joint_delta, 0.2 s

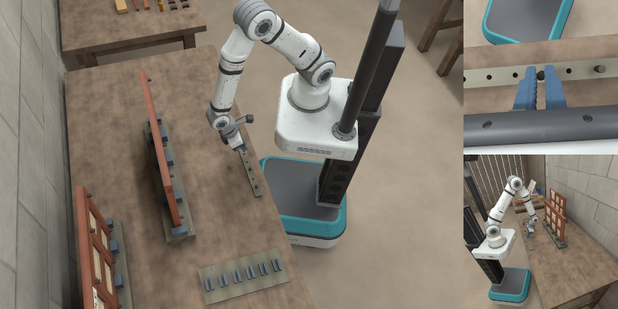R joints -38 36 130 9 39 5, 282 206 70, -38 -18 -91, -42 91 0, 9. Torso joints 551. Base. Camera 177 1111 1334, 9 -56 -82, -99 -16 0

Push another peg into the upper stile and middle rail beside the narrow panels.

R500488502498513503491
